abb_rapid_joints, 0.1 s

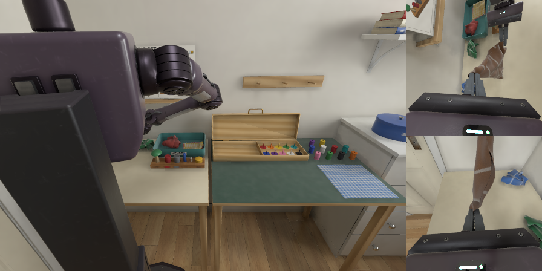R joints 56 35 -95 96 -17 -6 51, 467 72 973, 25 75 -62, 96 -25 8, 2. L joints 32 64 -24 115 -69 -7 11, 516 210 1162, 44 -47 -76, -79 20 -58, 2. Torso joints 900. Base. Camera -431 -188 1482, 86 -19 -48, -23 -97 -2
T_ROB_R: MoveAbsJ [56.2,35.3,-95.4,95.5,-16.6,-6.1,51.3], vmax, fine, tool0;
T_ROB_R: g_MoveTo 1.8;
T_ROB_L: MoveAbsJ [31.9,64.0,-23.7,115.4,-68.8,-7.2,11.4], vmax, fine, tool0;
T_ROB_L: g_MoveTo 1.7;
Set_torso [899.6];
Set_base [0.0,0.0,0.0];

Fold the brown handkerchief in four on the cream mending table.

T_ROB_R: MoveAbsJ [59.6,36.5,-96.0,101.5,-22.8,-15.2,55.7], vmax, fine, tool0;
T_ROB_R: g_MoveTo 0.0;
T_ROB_L: MoveAbsJ [31.9,64.6,-25.0,114.9,-70.5,-8.4,12.0], vmax, fine, tool0;
T_ROB_L: g_MoveTo 0.0;
Set_base [0.1,0.2,0.0];
